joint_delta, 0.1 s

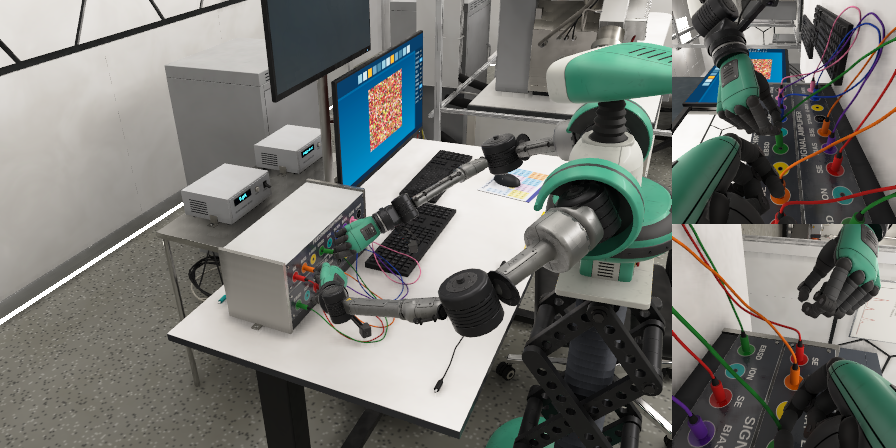R joints 70 18 -89 74 18 -20 -5, 637 81 152, 83 0 -56, 6 99 9, 0, tips 17 39 107, 19 52 108, 7 45 63, -11 43 56, -22 42 51. L joints 62 58 -82 74 -9 36 23, 608 244 145, 78 -25 -57, 10 95 -29, 8, tips 18 -30 106, 18 -64 108, 6 -43 74, -10 -40 66, -22 -39 60. Torso joints 346. Base. Camera -37 1357 1031, 41 -78 -48, -90 -43 -6

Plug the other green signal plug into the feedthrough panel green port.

R501498499496502502499500t501509495i501492495m500500500r500500500l501499500 L500499500498500501500501t500500500i500500501m500500500r500500500l501500500 B500500500
